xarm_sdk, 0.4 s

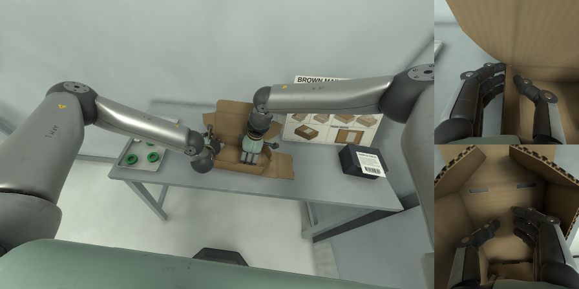R 550 -75 20, 1 4 -100, -100 9 0, 22, tips 0 -20 144, 23 19 145, 0 19 146, -23 19 147. L 607 85 50, 85 -2 -53, -7 -99 -8, 12, tips 0 20 144, 23 -10 145, 0 -9 146, -23 -8 145. Base. Camera 127 10 620, 62 7 -78, 12 -99 0
right.set_servo_cartesian([549.9, -74.7, 20.3, -179.9, 2.3, -95.2])
right.set_gripper_position(148)
right.move_thumb(0.0, -20.4, 144.4)
right.move_index(23.0, 19.2, 145.3)
right.move_middle(0.0, 19.2, 146.2)
right.move_ring(-23.0, 19.0, 146.7)
left.set_servo_cartesian([606.9, 85.3, 50.4, -171.8, -57.7, -10.8])
left.set_gripper_position(79)
left.move_thumb(0.0, 20.1, 143.8)
left.move_index(23.0, -10.3, 145.3)
left.move_middle(0.0, -9.3, 145.8)
left.move_ring(-23.0, -8.2, 144.9)
base.move(0.0, 0.0, 0.0)

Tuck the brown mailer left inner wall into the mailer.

right.set_servo_cartesian([549.7, -75.7, 7.0, -179.9, 2.7, -95.2])
right.set_gripper_position(73)
right.move_thumb(0.0, -11.2, 141.7)
right.move_index(23.0, 16.5, 145.2)
right.move_middle(0.0, 14.5, 145.1)
right.move_ring(-23.0, 13.9, 145.2)
left.set_servo_cartesian([607.6, 84.7, 50.8, -171.8, -57.7, -10.9])
left.set_gripper_position(0)
left.move_thumb(0.0, -5.4, 131.8)
left.move_index(23.0, 4.8, 139.3)
left.move_middle(0.0, 6.2, 138.8)
left.move_ring(-23.0, 7.4, 137.9)
